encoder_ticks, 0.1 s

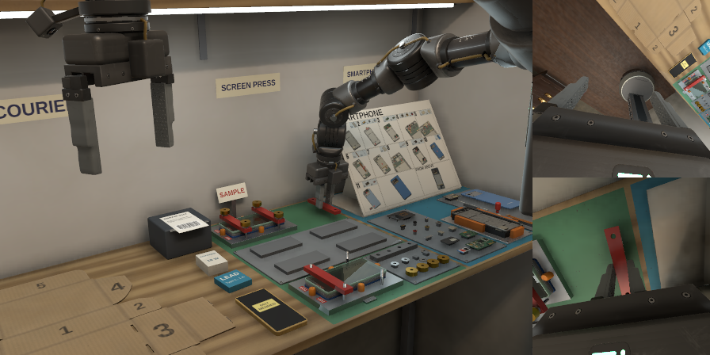R joints 80 37 -125 45 -48 15 -38, 626 -529 884, 13 -9 -99, -54 -84 0, 21. L joints 137 38 -133 99 -75 33 141, 517 366 1258, 0 0 -100, 0 -100 0, 110. Torso joints 864. Base. Camera 133 802 1391, 43 -85 -29, -90 -44 -3
2962,2466,622,2555,1506,2214,1619,21,3611,2484,534,3172,1195,2429,3654,110,864,0,0,2048

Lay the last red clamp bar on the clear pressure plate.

3014,2507,642,2672,1465,2157,1648,16,3611,2484,534,3173,1195,2428,3653,110,864,0,0,2048
